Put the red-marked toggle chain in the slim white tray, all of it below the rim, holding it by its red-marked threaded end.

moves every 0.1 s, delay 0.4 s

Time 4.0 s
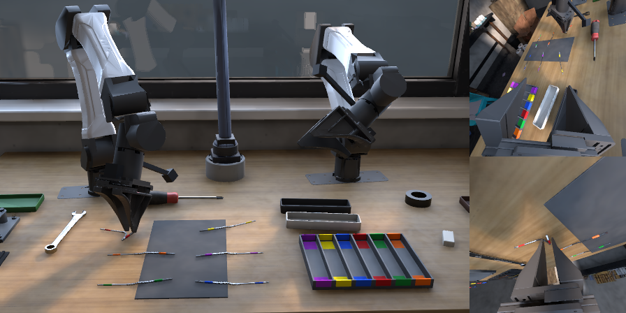C520 R448624477485589458591496459015 L536583502430550449481555581075

hold
R504511499500500498497
hold
hold
R501511504502500499508
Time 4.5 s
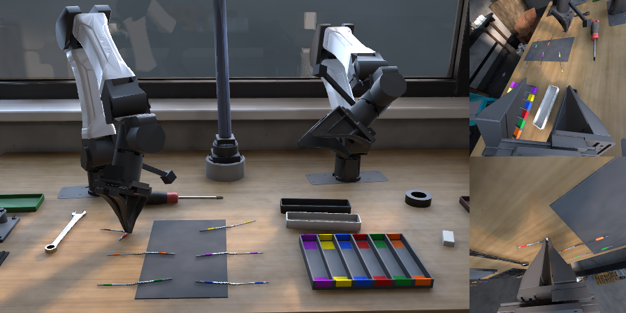C520 R447624478483589458591498459004 L536583502430550449481555581075

hold
hold
hold
hold
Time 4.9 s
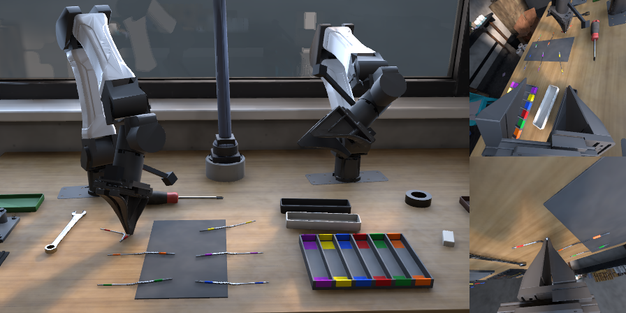C520 R448624476484588456591496459003 L536583502430550449481555581075

R500500503502498500500
R501490500500496499500
R502478499500493499500
R504467496498491498500
R507458495497488497500
R508457497498485498500
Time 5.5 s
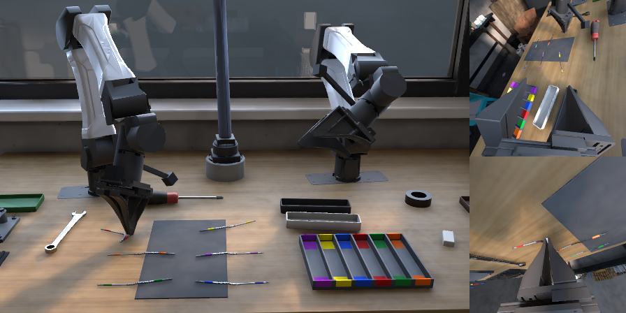C520 R448624476484588456592496460003 L536583502430550449481555581075

R509459499500484499500
R510465501500484500500
R511473502500486500500
R512479502500487500500
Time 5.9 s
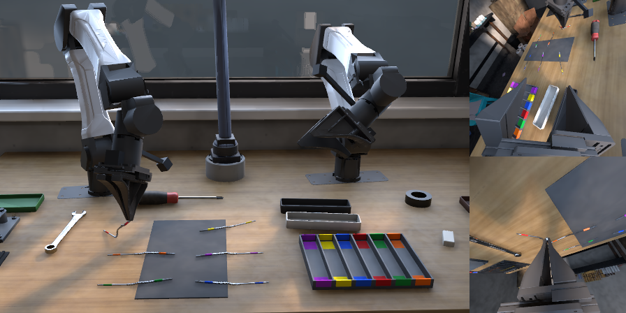C520 R449613476492588454596495473003 L536583502430550449481555581075

R510485501500490499500
R508489501500493500500
hold
hold
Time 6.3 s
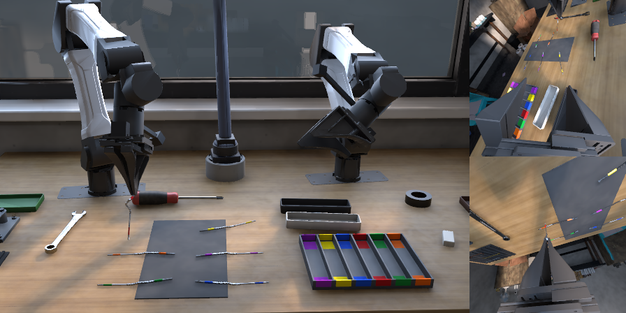C520 R453601476501588453600495493003 L536583502430550449481555581075

hold
hold
hold
hold
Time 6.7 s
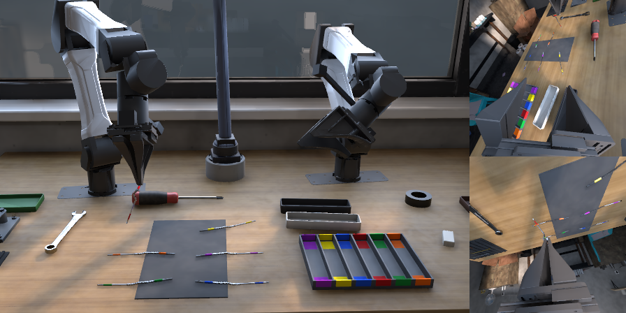C520 R455598476504588453600495500003 L536583502430550449481555581075

hold
R505498499500497500500 L505499500500499498500
R509497499499495500500 L511499501501497495500
R518496501498492500500 L521496502502494491500
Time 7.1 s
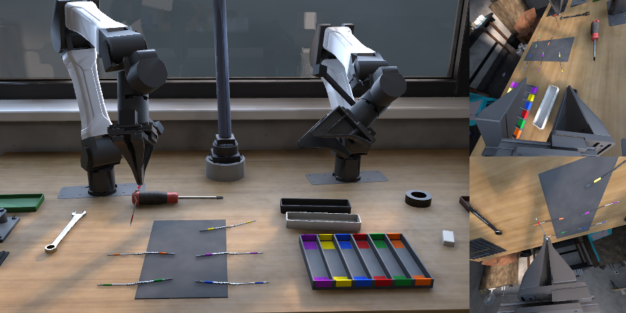C520 R455598476504588453600495500003 L536583502430550449481555581075

R526495502498489500500 L529495503503493487500
R536494503498485500500 L534494503504491485500
R543493503498482500500 L535496505505491484500
R550494503498480499500 L538497505506491483500
